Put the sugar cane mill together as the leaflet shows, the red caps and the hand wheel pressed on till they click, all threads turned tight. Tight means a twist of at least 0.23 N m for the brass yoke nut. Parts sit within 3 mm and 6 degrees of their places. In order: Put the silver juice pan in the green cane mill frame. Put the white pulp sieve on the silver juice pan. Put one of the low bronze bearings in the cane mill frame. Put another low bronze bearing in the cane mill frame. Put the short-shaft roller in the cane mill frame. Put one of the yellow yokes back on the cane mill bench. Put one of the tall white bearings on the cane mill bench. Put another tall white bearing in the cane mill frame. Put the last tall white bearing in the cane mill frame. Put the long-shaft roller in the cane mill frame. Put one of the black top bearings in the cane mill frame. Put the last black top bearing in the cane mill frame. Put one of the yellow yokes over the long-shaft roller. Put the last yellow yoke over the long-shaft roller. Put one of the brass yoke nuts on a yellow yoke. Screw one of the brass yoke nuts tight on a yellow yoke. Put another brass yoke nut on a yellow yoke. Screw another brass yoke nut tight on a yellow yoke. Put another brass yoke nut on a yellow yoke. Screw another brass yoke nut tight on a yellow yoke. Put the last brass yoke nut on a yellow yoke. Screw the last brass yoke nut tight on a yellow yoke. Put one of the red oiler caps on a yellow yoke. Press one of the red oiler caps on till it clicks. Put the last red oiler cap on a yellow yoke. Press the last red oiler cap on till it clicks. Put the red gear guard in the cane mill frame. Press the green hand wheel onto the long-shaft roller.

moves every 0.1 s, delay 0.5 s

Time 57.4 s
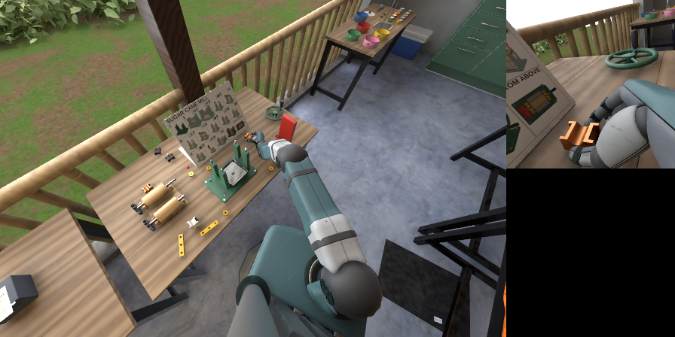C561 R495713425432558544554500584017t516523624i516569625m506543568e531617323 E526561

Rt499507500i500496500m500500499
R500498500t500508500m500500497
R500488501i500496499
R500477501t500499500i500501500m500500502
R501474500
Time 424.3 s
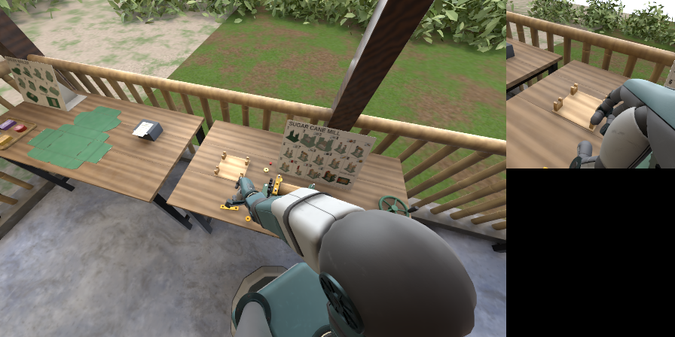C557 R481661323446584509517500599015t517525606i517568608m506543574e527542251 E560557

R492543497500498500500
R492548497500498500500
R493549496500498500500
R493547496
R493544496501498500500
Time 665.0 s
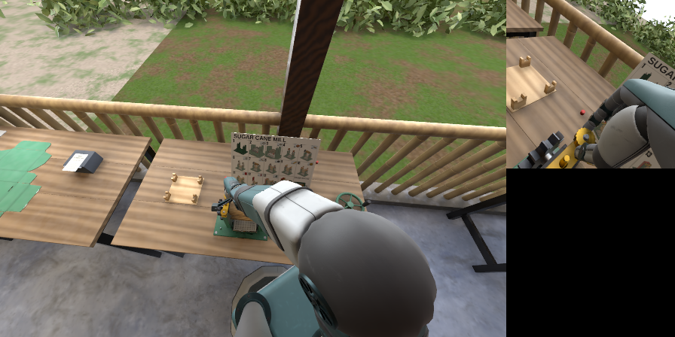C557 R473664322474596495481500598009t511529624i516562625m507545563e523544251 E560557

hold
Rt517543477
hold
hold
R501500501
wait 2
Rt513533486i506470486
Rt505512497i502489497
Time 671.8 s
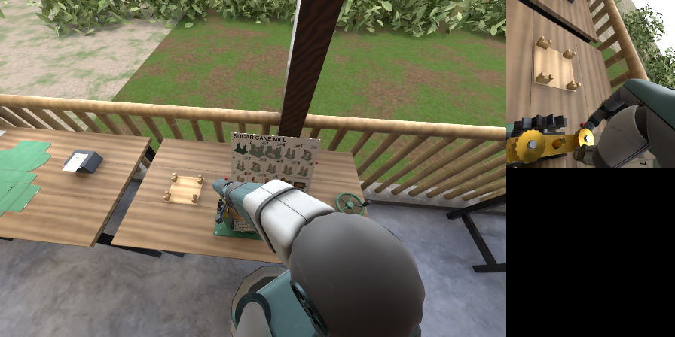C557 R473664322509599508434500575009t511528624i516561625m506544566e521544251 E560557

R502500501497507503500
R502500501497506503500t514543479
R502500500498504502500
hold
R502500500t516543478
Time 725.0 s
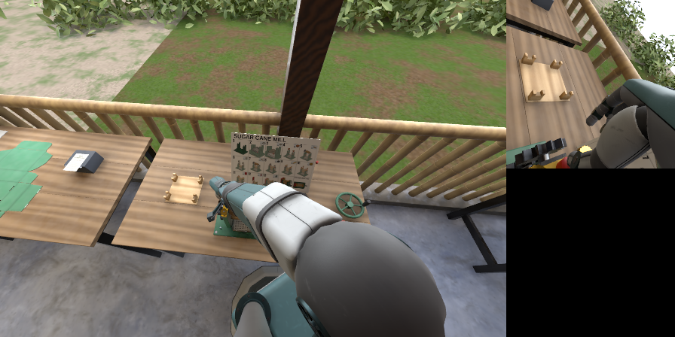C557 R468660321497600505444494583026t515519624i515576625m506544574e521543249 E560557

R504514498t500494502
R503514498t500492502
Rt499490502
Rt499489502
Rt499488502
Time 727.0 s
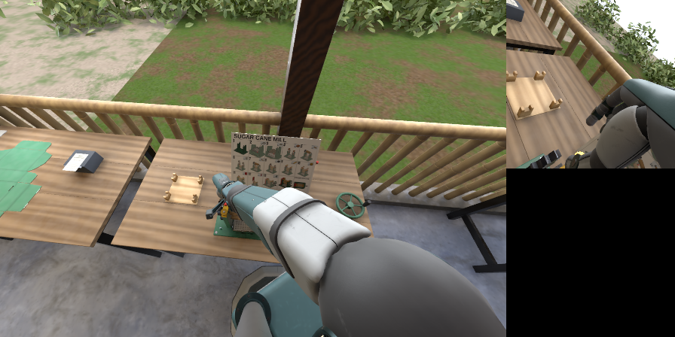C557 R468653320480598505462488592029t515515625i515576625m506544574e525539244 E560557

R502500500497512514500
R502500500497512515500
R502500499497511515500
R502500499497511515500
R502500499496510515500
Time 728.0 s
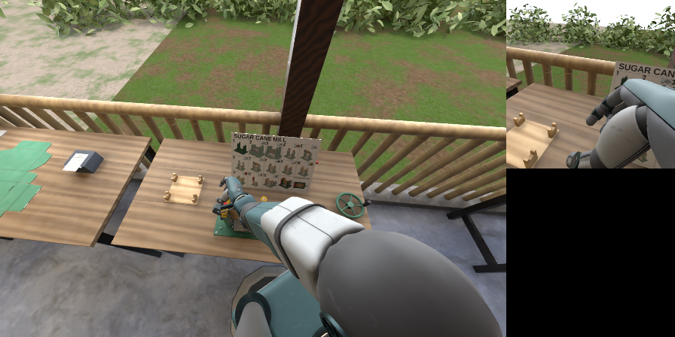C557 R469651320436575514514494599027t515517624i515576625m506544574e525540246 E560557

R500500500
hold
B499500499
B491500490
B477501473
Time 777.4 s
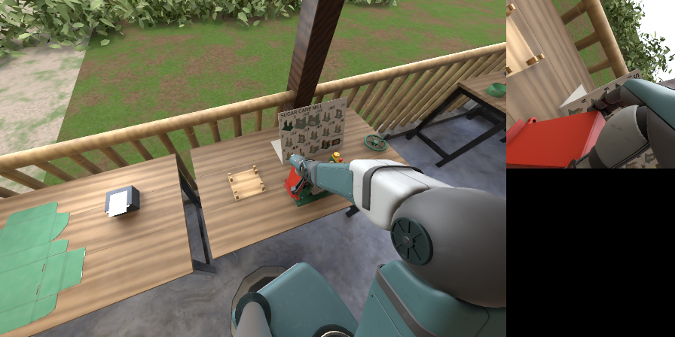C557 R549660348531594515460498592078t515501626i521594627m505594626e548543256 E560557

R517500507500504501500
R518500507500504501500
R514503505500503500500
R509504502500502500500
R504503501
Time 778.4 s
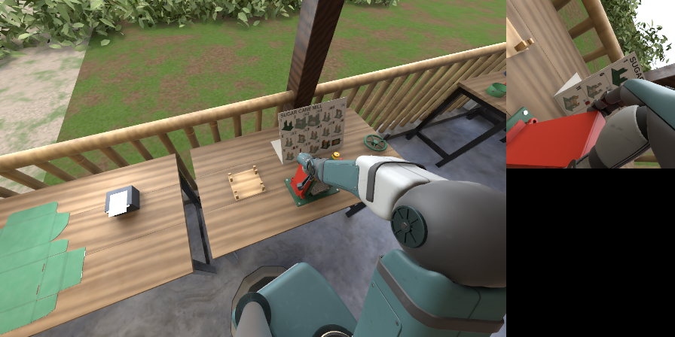C557 R558662351531594513466498594078t515501626i521594627m505594626e551545259 E560557

R500504500
R500505500
R500505499
R500505499
R500505500
R500505500
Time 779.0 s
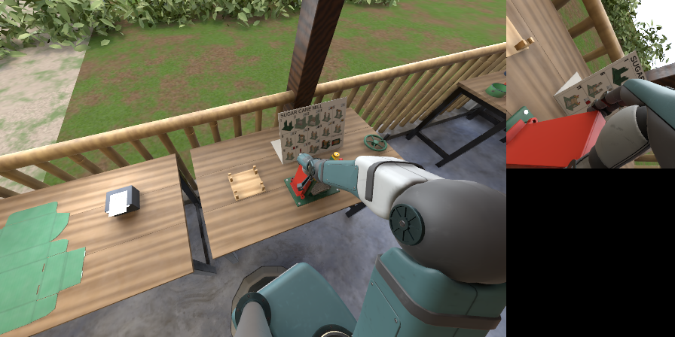C557 R558663351531594513466498594078t515501626i521594627m505594626e551546260 E560557

R500504500
R500504499
R500505499
R500505499
R500504500
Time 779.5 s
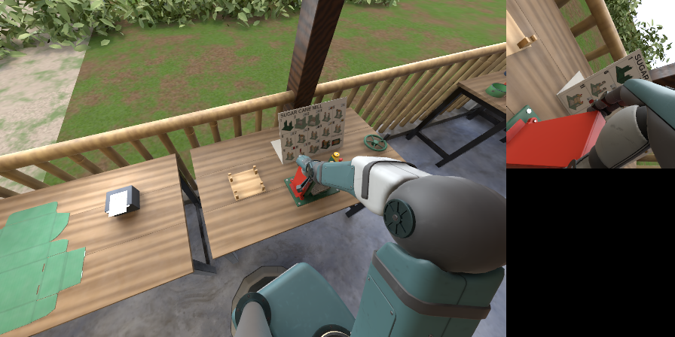C557 R558666351531594513466498594078t515501626i521594627m505594626e551547262 E560557

R500499500
hold
hold
hold
hold
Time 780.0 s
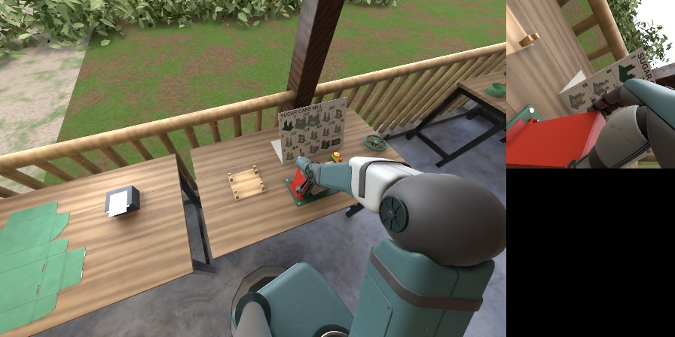C557 R558668351531594513466498594078t515500626i521594627m504594626e551549264 E560557

hold
R500500500t500516501i499489501m500494500
Rt500501500i500499500m500499500
Rt500498500i500502500m500502500
Rt500497500i500504500m500504500
Rt500494499i500507499m500510500
Rt500493498i500508498
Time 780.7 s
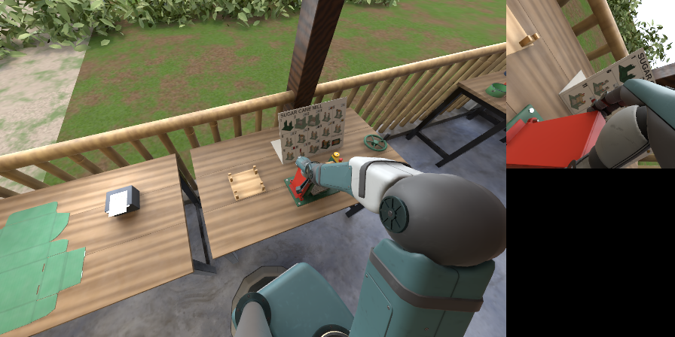C557 R558668351531594513466498594079t515500626i521594627m504594626e551549264 E560557

Rt500493498m500506499
Ri500503499
R500495500t500499500
R500486500
R499478500500501501500
R496473500500501502500
R491475501499503505500
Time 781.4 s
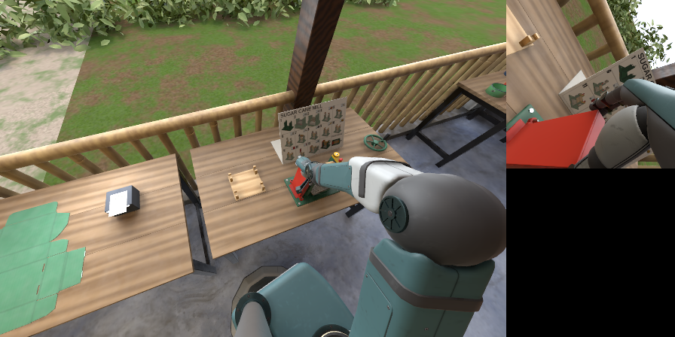C557 R558668351531594513466498594096t515490624i521603625m504604626e551549264 E560557

R482482503498507509500
R475488505497510512500
R472491505497511513500
R472492503497511513500
R472492502497510512500
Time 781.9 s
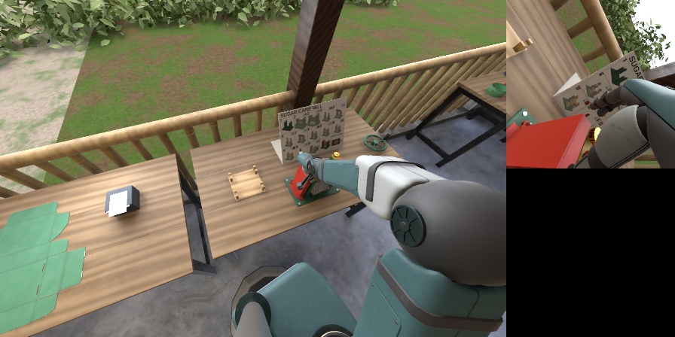C557 R557660351530595513467498594096t515489623i521604625m504605625e551545259 E560557

R476494501497509510500
R482495501497507507500
R489497501498504505500
hold
R498499500
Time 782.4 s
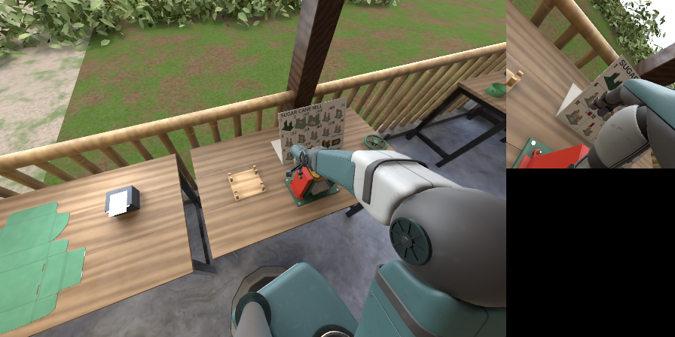C557 R544653353511599505484497599096t515489623i521604625m504605625e547543256 E560557

hold
hold
B501500500
B506500498
B512500495
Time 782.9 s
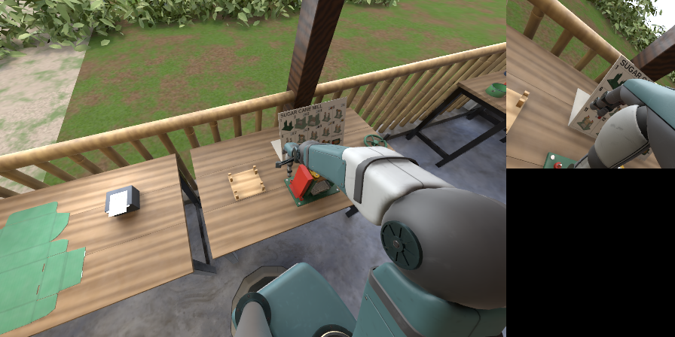C557 R536651353500600500495500600096t515489623i521604625m504605625e545543256 E560557

B520500492
B527500489
B533499486
B539499483
B545499483
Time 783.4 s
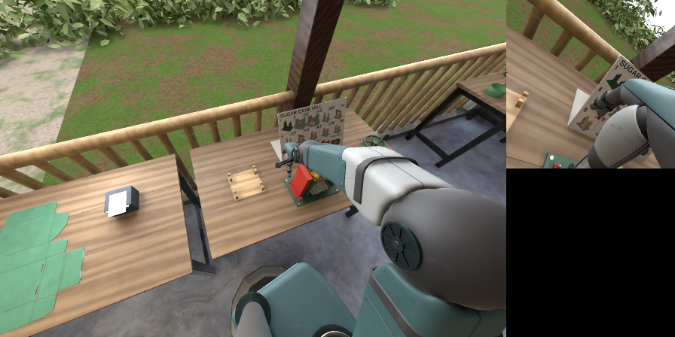C557 R536651354500600500495500600096t515489623i521604625m504605625e545543256 E560557

B550499482
B555499480
R501500500 B559499479
B564499477
B567498475
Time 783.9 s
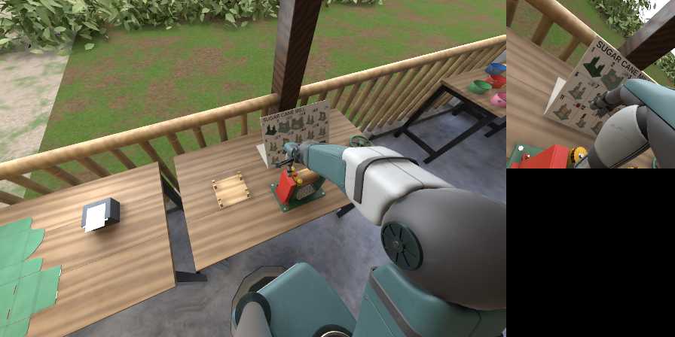C557 R536651353500600500495500600096t515489623i521604625m504605625e543543255 E560557

B570498474
B571498475
B572498475
B573498474
B573498474
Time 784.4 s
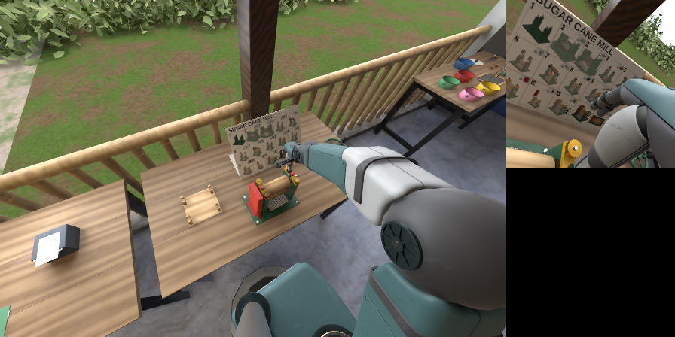C557 R536651353500600500495500600096t515489623i521604625m504605625e542543255 E560557

B572498474
B571498475
B569498476
B566498476
B563498478
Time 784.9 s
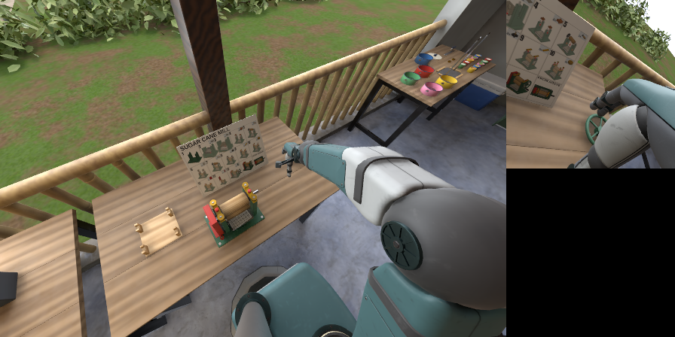C557 R536651353500600500495500600096t515489623i521604625m504605625e545543256 E560557

R500500499 B559499480
B554499482
B549499482
B544499484
B538499487
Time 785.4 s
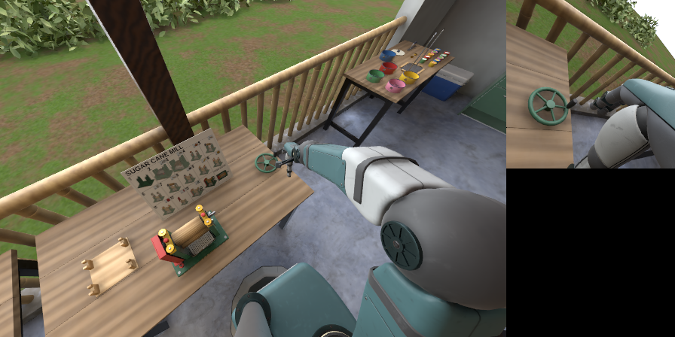C557 R536651353500600500495500600096t515489623i521604625m504605625e541543254 E560557

B531499489
R499499499 B525499492
B518500494
B511500497
hold
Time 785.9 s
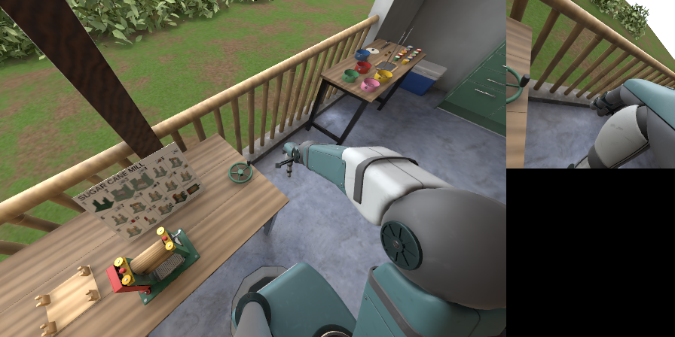C557 R536651353500600500495500600096t515489623i521604625m504605625e543543255 E560557

hold
hold
hold
hold
R500500500
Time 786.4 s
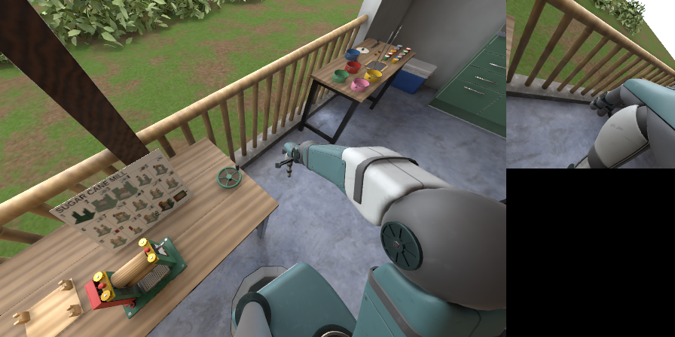C557 R535651353499600500495500600096t515489623i521604625m504605625e545543256 E560557

hold
hold
R491505504500498500500
R480511508500496500500
R468517513500494500500
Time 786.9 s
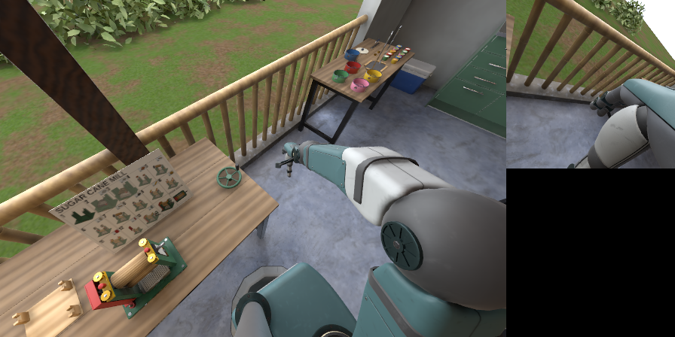C557 R536651353500600500495500600096t515489623i521604625m504605625e545543256 E560557

R460520515500493500500
R456521514500492500500
R454522513500492500500
R452522511501493501500
R451522510501493501500
R452521508501492500500
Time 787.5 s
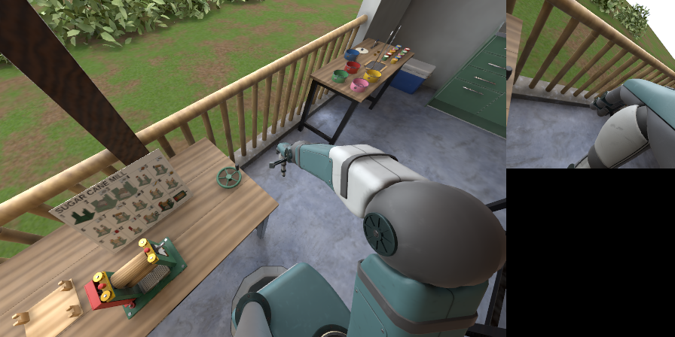C557 R528655357500600500490500599096t515489623i521604625m504605625e542546261 E560557

R452521506500492500500
R451521505500493500500
R451521503501493501500
R452520501501493501500
R456518500501493500500
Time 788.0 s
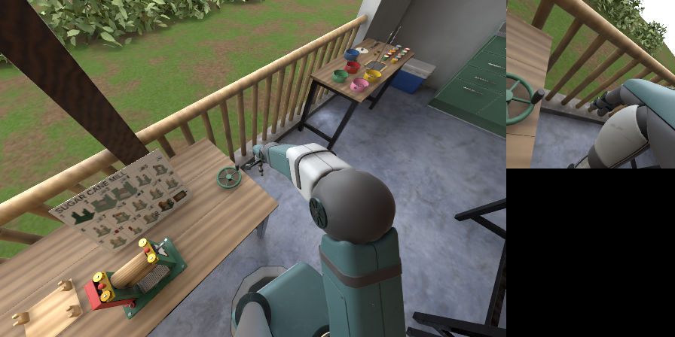C557 R504667364500600500476500597096t515489623i521604625m504605625e532558271 E560557

R465514499500495500500
R476509499500497501500
R488504499
R496501499
hold
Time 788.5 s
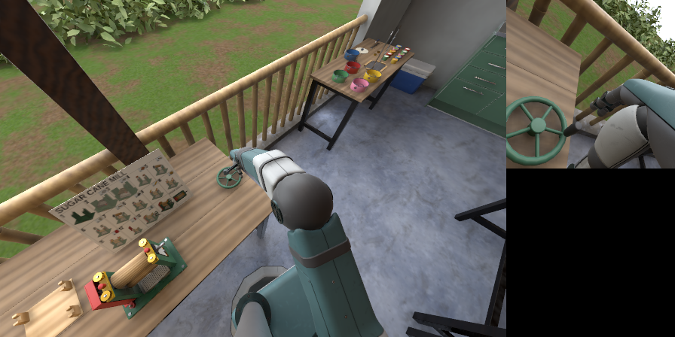C557 R478678366500600500462500593096t515489623i521604625m504605625e519571277 E560557

hold
R499508504
R497517509
R495528514
R494534516
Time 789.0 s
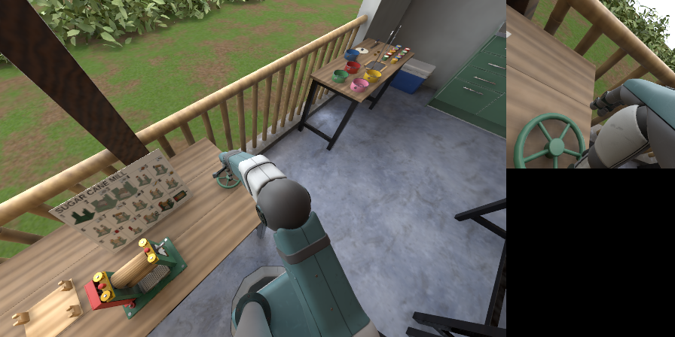C557 R467683366499600500457500590096t515489623i521604625m504605625e514577278 E560557

R494536517501499500500
R494534516
R496529512
R498523507500500500500
R499518504
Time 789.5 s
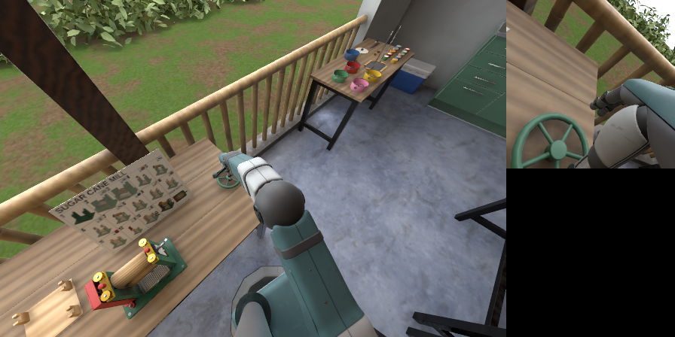C557 R466690370499600499457500591096t515489623i521604625m504605625e513585281 E560557

R500515501
R500509500
hold
hold
hold
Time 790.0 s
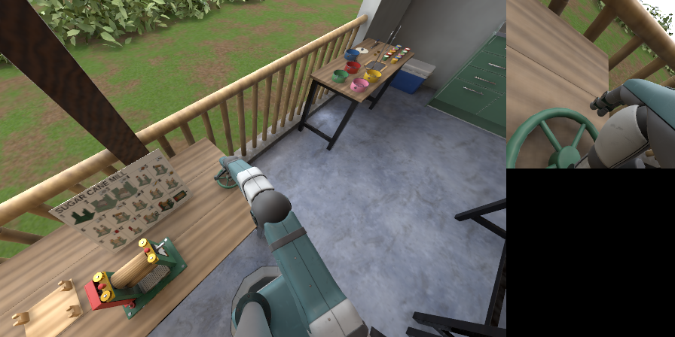C557 R463707377500600500457500590096t515489623i521604625m504605625e511606285 E560557

Rt500505501i500495501m500495500
hold
Rt500506501i500494500m500495500
Ri500496499m500495500
Rt500499500i500496500m500495500
Ri500495500m500495500
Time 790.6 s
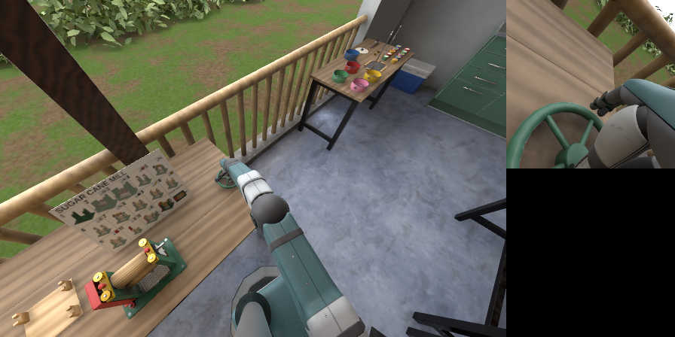C557 R463711377500600500457500590096t515489623i521604625m504605625e511610286 E560557

Ri500494500m500495500
Ri500499500m500495500
Ri500501500m500495500
Rt500502500i500498500m500499500
Rt500520503i499486501m500494500
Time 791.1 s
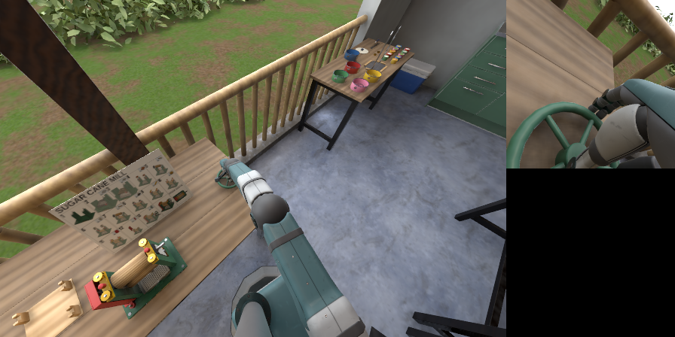C557 R463711377500600500457500590088t515493624i521596625m504598625e511610286 E560557

Rt501539502i499474499m500488499
Rt502552497i499467496m500483498
Rt502550497m500483498
R500496500t502549496i499466496m500482498
R500490500
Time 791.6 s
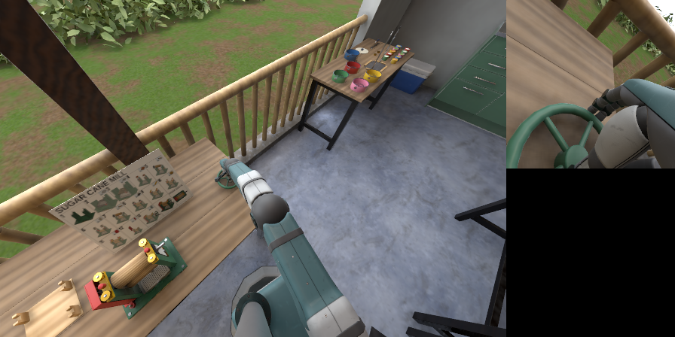C557 R463711377500600500457500590085t515493624i521593625m504592625e511610286 E560557

R500485500
R500482500
R500485500
R501490500
hold
hold
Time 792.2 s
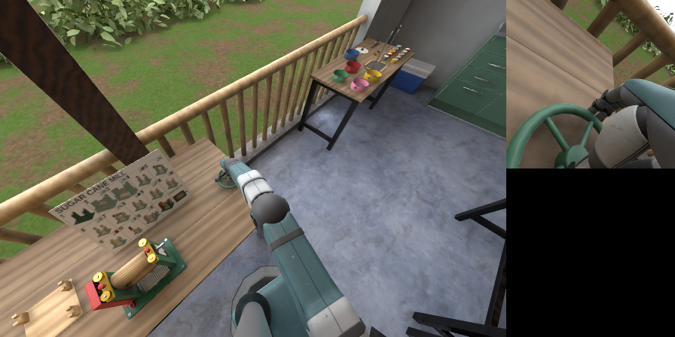C557 R463710377500600500457500590079t515497625i521591625m504591625e511609285 E560557

hold
R500492500500502502500
R499486499499505504500t501549496
R498486499499509508500
R498490498499513511500
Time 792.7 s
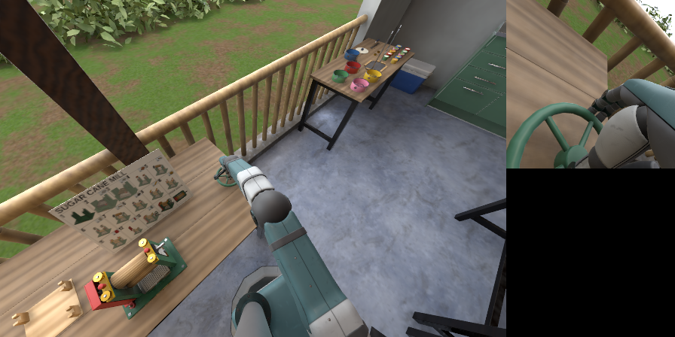C557 R463705377500600500457500590079t515497625i521591625m504591625e511604285 E560557

R498491497499514512500
R498491497499514512500
R498491497499514513500
R498492497499513513500
R497492497498513513500
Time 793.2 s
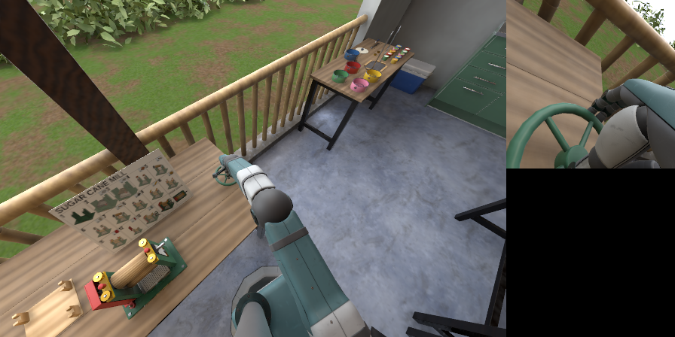C557 R462701377495600500462498592079t515497625i521591625m504591625e511601285 E560557

R497492497498513513500
R497491497498513514500
R498492496498512514500
R497493496498512514500
R497492497498512515500
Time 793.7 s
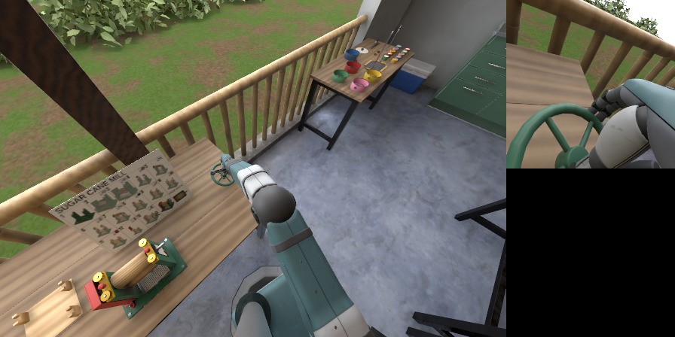C557 R460697376470595504490493599079t514497625i521591625m504592626e512594284 E560557

R497492497498511515500
R497493496498510515500t506548496m501481497
R496493495497510515500
R496493496497510515500
R496493496497510516500
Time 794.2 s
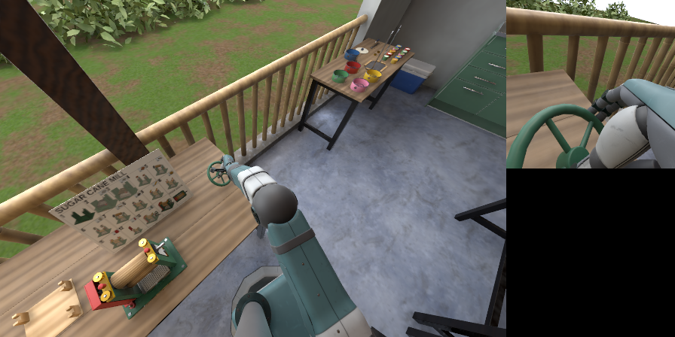C557 R457694375447584510515497599079t512497625i521591625m504592626e512591283 E560557

R496493496497510516500
R496493496497509516500t508548496
R496493496497509516500
R496494495496508516500
R495494495496508516500
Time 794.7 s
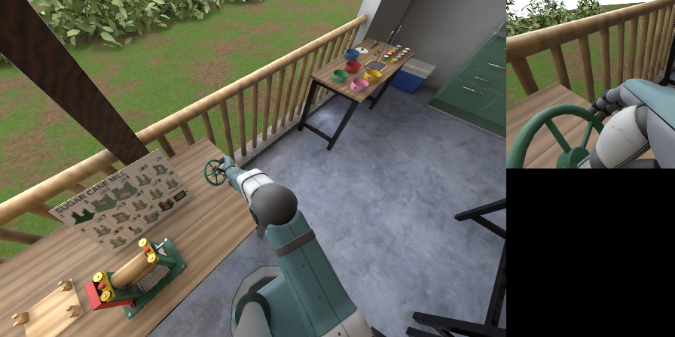C557 R455690373429567520534508594079t512497625i521591625m504592626e511589282 E560557

R495494496496508517500
R495494496496507517500
R495494496496507517500
R495494496496506517500
R495494496496506516500
